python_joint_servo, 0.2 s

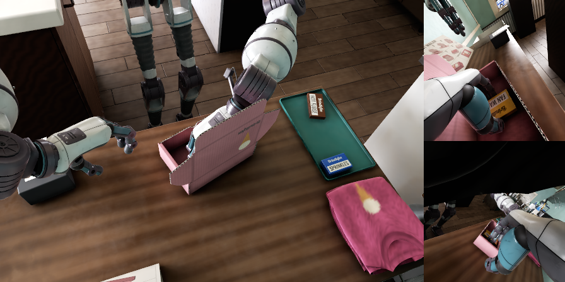R joints 71 50 -57 68 121 -96 -97, 684 -354 205, -4 25 -97, -34 90 25, 56, tips 21 20 153, 30 96 155, 6 96 155. L joints 50 16 -50 85 60 -69 -35, 656 -96 25, 0 0 -100, -19 98 0, 57, tips 21 -16 153, 30 -94 154, 6 -94 155. Torso joints 550. Base. Camera 1097 -327 835, -48 26 -84, 42 91 4
right.servo_j([1.242, 0.881, -0.989, 1.179, 2.112, -1.672, -1.690])
right.gripper.move(0.056)
right.move_thumb(0.021, 0.020, 0.153)
right.move_index(0.030, 0.096, 0.155)
right.move_middle(0.006, 0.096, 0.155)
left.servo_j([0.879, 0.288, -0.867, 1.488, 1.050, -1.208, -0.617])
left.gripper.move(0.057)
left.move_thumb(0.021, -0.016, 0.153)
left.move_index(0.030, -0.094, 0.154)
left.move_middle(0.006, -0.094, 0.155)
torso.move(0.550)
base.move(0.000, 0.000, 0.000)

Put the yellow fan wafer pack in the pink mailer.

right.move_thumb(0.021, 0.020, 0.154)
right.move_index(0.030, 0.096, 0.154)
left.servo_j([0.880, 0.288, -0.867, 1.491, 1.050, -1.210, -0.615])
left.gripper.move(0.059)
left.move_thumb(0.021, -0.015, 0.153)
left.move_middle(0.006, -0.094, 0.154)
